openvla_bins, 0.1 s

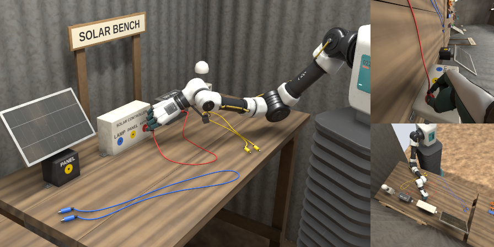R -127 15 1531, -64 43 64, -54 34 -77, 0, tips 16 37 124, 16 59 126, 7 45 63, -11 43 56, -22 41 51. Base. Camera 1539, 2 -91 -40

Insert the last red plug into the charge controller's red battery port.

127 128 129 128 126 127 1 128 130 127 128 126 127 128 128 128 128 128 128 128 128 128 128 128 128
